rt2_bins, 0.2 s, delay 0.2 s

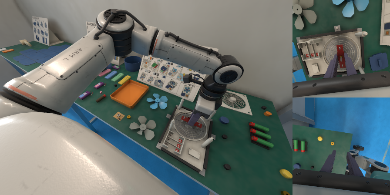R 315 -333 137, 0 0 -100, -100 -2 0, 40. L 450 -13 51, 0 1 -100, 100 2 0, 24. Base. Head 32 46. Camera 138 42 447, 59 37 -72, 53 -85 0

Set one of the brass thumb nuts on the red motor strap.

0 128 128 128 128 128 128 175 128 128 133 129 128 128 166 128 128 128 128 128
